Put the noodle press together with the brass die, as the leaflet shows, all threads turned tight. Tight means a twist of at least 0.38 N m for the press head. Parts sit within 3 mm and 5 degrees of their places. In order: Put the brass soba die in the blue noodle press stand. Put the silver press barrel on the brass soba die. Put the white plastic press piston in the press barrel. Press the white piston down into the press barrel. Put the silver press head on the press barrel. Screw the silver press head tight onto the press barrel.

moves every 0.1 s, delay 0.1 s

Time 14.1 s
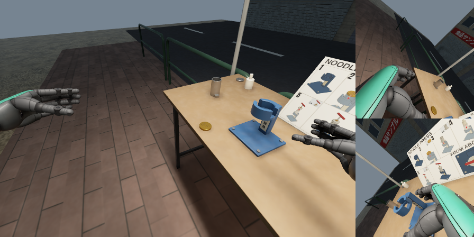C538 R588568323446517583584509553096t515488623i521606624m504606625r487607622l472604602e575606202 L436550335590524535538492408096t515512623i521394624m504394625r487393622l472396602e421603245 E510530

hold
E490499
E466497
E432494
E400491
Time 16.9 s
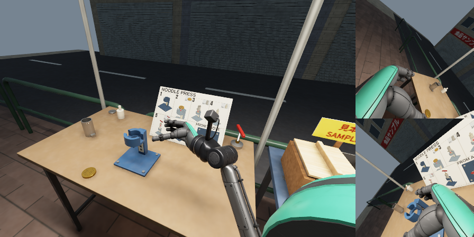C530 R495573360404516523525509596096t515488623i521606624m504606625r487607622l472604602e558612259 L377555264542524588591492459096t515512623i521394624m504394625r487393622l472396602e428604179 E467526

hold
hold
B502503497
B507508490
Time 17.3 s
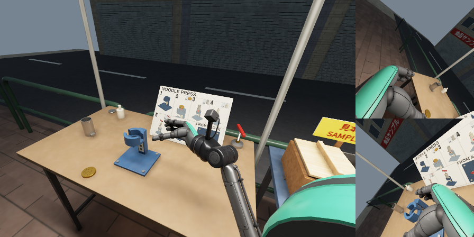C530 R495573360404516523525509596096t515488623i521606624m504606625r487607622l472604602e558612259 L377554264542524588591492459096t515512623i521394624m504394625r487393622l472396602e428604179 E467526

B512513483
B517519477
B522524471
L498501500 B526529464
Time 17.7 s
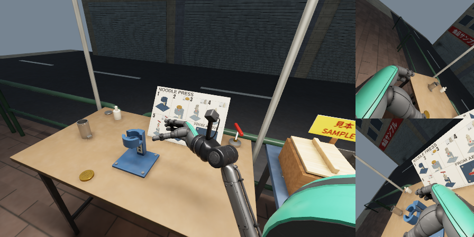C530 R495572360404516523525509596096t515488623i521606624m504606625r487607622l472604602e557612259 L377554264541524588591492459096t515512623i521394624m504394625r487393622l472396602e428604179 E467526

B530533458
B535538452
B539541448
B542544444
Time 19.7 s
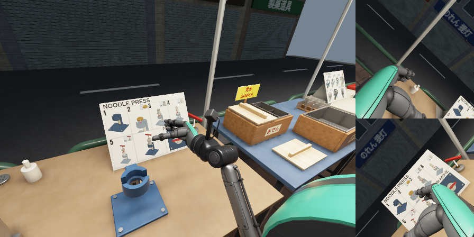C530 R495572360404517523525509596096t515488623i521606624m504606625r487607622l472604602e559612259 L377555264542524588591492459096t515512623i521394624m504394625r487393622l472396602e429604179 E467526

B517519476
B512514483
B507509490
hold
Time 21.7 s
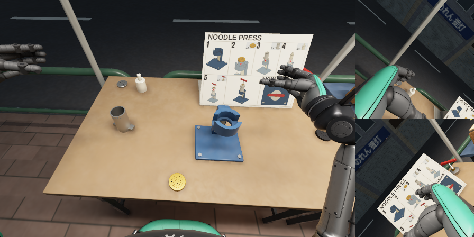C551 R575565344436516575577509563096t515488623i521606624m504606625r487607622l472604602e566605225 L423547336585524546549492413096t515512623i521394624m504394625r487393622l472396602e414596237 E503546

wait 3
Lm500501500
Li498500500m500515500r500508501l500501501
Li496500500m500547485r500538496l502520507
Li495500500m501555465r502563471l505552498
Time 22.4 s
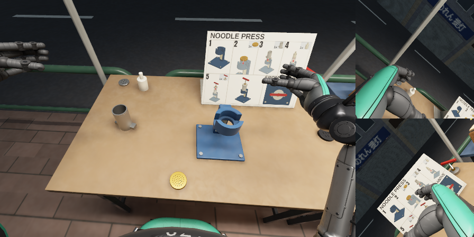C551 R576565343437516576577509563096t515488623i521606624m504606625r487607622l472604602e566605225 L423547336586524546549492413096t515512623i520394624m504404625r487399622l472397603e414596238 E503547

Lm502541453r502553450l507562471
Li498500500m502517465r502526452l505541452
Lr501504473
Lm501501495l500500483
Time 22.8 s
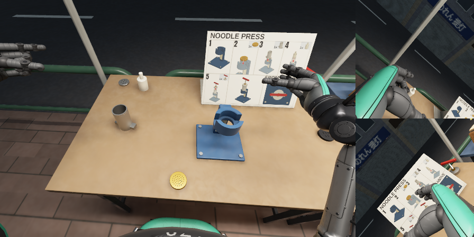C551 R576565343437516576577509563096t515488623i521606624m504606625r487607622l472604602e566605225 L423547336586524546549492413072t515512623i516395624m506456577r489460571l479463569e414596238 E503547

hold
R502500499 L501500500500501500500t500495501i500505501m500500499r500500499l501499498
R506500499500502500500e506499497 L504501501501502501500t500489501i500511501
R513500497500504500500e515498492 L510502501503505503500t500488501i500512501
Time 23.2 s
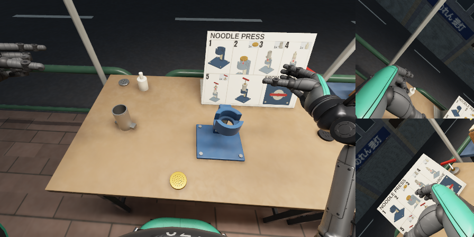C551 R576565343437516576578509563096t515488623i521606624m504606625r487607622l472604602e566605225 L424547336586524545548492413067t515509624i515398625m506456575r490460567l479461560e414596238 E503547

R522500494500506500500e523496486 L517503501505508505500t500487500i500513500
R531501491500508500500e528493483 L523505500506510506500t500489500i500506500
R537500490500509500500e525492482 L529507499507513508500t500494500i500506500
R536500490500509500500e514495488 L531508498508514509500t500495500i500505500
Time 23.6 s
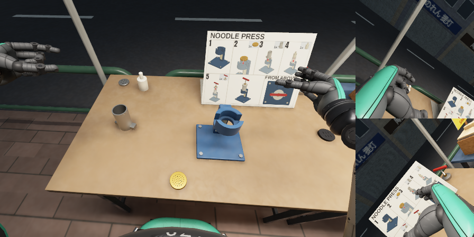C551 R587565341445517582583509555096t515488623i521606624m504606625r487607622l472604602e575603219 L432549336589528536537502407045t515494624i516412625m506456574r490460566l479461560e416597238 E503547

R530499492500508500500e504498493 L532509498508514509500t500490500i500513500m500500498r500500498l500500498
R521501495500506500500e500500497 L532512497508514508500t500499500i499500500m500501500r500500499l500500499
R514500497500504500500e499500499 L532512496508515508500t500502500m500500501
R508500498500503500500e499500500 L532514495508515509500m500500501r500500501l500500501
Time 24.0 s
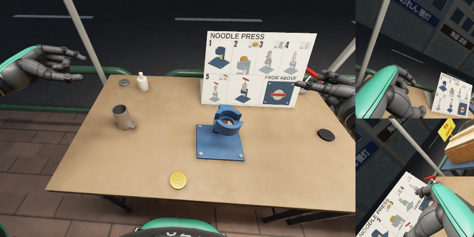C551 R599565338453517587588509546096t515488623i521606624m504606625r487607622l472604602e579602216 L446554334591536521515518403036t515488624i515418625m506457574r490460565l479461559e418598238 E503547

Re499500500 L532514493508515509500i500498500
L531515492508514509500
L531516491508514509500
L531517490508515509500
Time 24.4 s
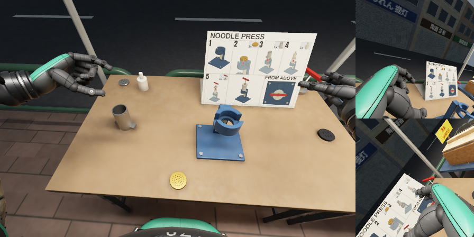C551 R600565337455517588589509544096t515488623i521606624m504606625r487607622l472604602e579602215 L460561331588547506491530405041t515491624i515414625m506456574r490460566l479461560e419598239 E503547

L531518490508515509500
L530519489508514509500
L529520488508514509500
L529520487508514509500
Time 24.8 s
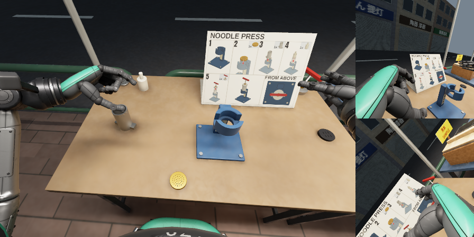C551 R600565337455517588589509544096t515488623i521606624m504606625r487607622l472604602e579602215 L473569326581558494467538414041t515491624i515414625m506456574r490460566l479461560e420599239 E503547

L528520486508514508500
L527521485508515508500
L525521485507515509500
L524521485508514509500
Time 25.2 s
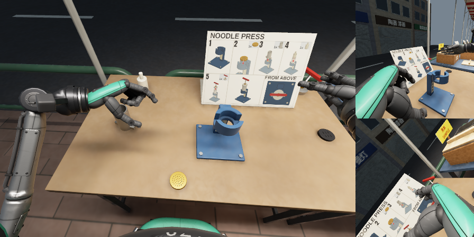C551 R600565337455517588589509544096t515488623i521606624m504606625r487607622l472604602e579602216 L484578319571569485444542429041t515491624i515414625m506456574r490460566l479461560e420599240 E503547

L523521484508514509500e502501503
L521522483508514509500
L520521483508515509500
L518521483508515509500
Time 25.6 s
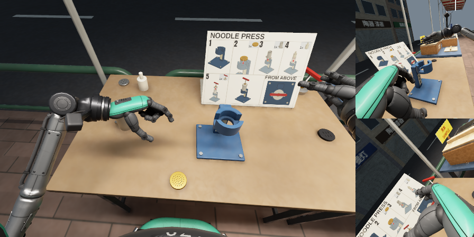C551 R600565337455517588589509544096t515488623i521606624m504606625r487607622l472604602e579602216 L493588312557580481425541448041t515491624i515414625m506456574r490460566l479461560e420599241 E503547

L517521483508514509500
L515521483508514509500
L513519484508514508500
L512519485508514508500
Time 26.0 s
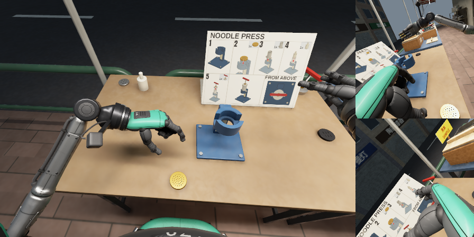C551 R600565337455517588589509544096t515488623i521606624m504606625r487607622l472604602e579602216 L500598305541589480411535470041t515491624i515414625m506456574r490460566l479461560e419598244 E503547

L510519484508515509500
L508519485508515509500
L507518486508514509500
L505517486508514509500
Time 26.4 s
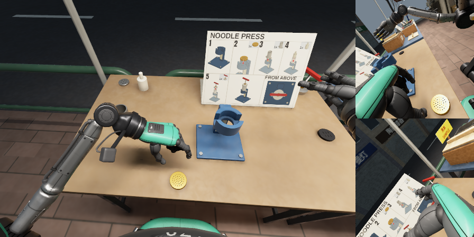C551 R600565337455517588589509544096t515488623i521606624m504606625r487607622l472604602e579602216 L503606298525595484403525494041t515491624i515414625m506456574r490460566l479461560e418597247 E503547

L504516487508514508500
L502516489508514508500
L501514491508514508500e503499508
L500512492507513508500
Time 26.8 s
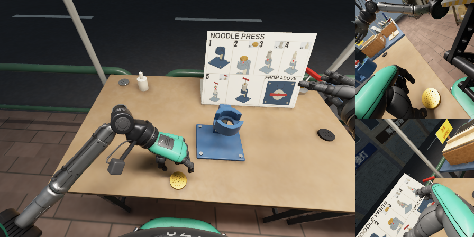C551 R600565337455517588589509544096t515488623i521606624m504606625r487607622l472604602e579602216 L504614294510599492402511517041t515491624i515414625m506456574r490460566l479461560e418596250 E503547

L500510494505510506500
L499507495504507505500
L499504497503505503500
hold
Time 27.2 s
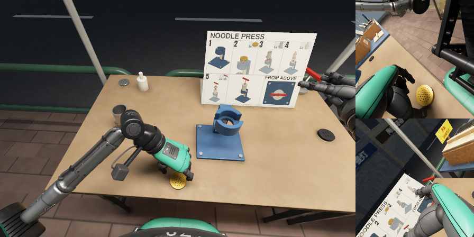C551 R600565337455517588589509544096t515488623i521606624m504606625r487607622l472604602e579602215 L504618291501600499405501531041t515491624i515414625m506456574r490460566l479461560e419596253 E503547

hold
L500500500
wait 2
L502503499500501500500
L503507499
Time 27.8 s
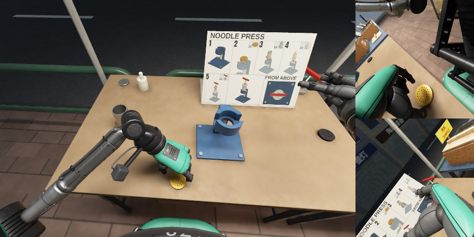C551 R600565337455516588589509544096t515488623i521606624m504606625r487607622l472604602e579602216 L503618291501600500405501532041t515491624i515414625m506456574r490460566l479461560e419596253 E503547

L503512499
L503516499501501501500
L502517499
L501514500500500500500
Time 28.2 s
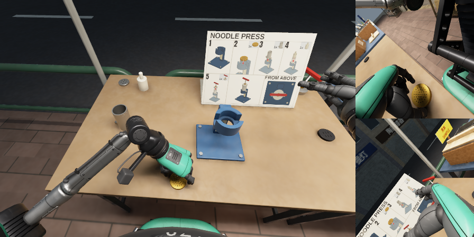C551 R600565337455517588589509544096t515488623i521606624m504606625r487607622l472604602e579602216 L505624291499600500406499534041t515491624i515414625m506456574r490460566l479461560e419596253 E503547

L500509500
L500506500
hold
hold
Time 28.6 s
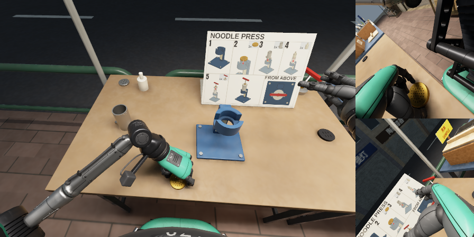C551 R600565337455516588589509544096t515488623i521606624m504606625r487607622l472604602e579602216 L505627291500600500406500533041t515492624i515415625m506456574r490460566l479461560e419596252 E503547

hold
L500503500t499495500i500506500
L500502500t500495500
hold
L499502500t500495500i500505500
Li500505500
Lt500496500
Lt500496500i501505500
